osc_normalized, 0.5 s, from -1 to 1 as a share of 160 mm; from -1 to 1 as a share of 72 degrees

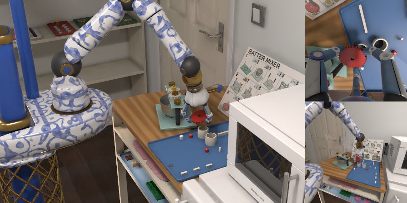R 513 -214 890, 28 14 -95, -71 -64 -30, 61, tips 0 -42 146, 24 13 146, -40 24 146. Base. Camera -266 -1564 1753, 35 82 -45, 91 -41 -4

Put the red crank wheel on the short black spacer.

[-0.023, -0.236, 0.068, -0.045, 0.138, 0.132, 0.35, 0.000, 0.000, 0.000, 0.000, 0.000, 0.000, 0.000, 0.000, 0.000, 0.000, 0.000, 0.000]
